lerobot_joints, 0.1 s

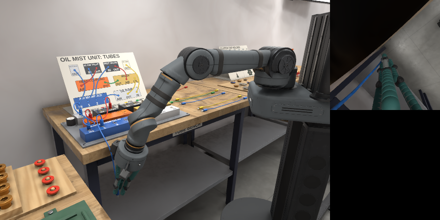R joints -72 39 81 64 -41 26 92, 590 387 656, 35 -3 -94, -54 -82 -17, 15. Torso joints 715. Base. Camera 253 963 1184, 26 -91 -33, -96 -28 0
{"j1.pos": -72.1, "j2.pos": 38.9, "j3.pos": 81.0, "j4.pos": 63.7, "j5.pos": -40.8, "j6.pos": 26.4, "j7.pos": 91.6, "grip.pos": 12, "t1.pos": 715.0, "forward.pos": 0.0, "left.pos": 0.0, "turn_left.pos": 0.0}

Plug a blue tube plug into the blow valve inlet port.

{"j1.pos": -72.8, "j2.pos": 39.7, "j3.pos": 79.4, "j4.pos": 65.2, "j5.pos": -40.8, "j6.pos": 26.3, "j7.pos": 91.6, "grip.pos": 0, "t1.pos": 715.2, "forward.pos": 0.0, "left.pos": 0.0, "turn_left.pos": 0.0}
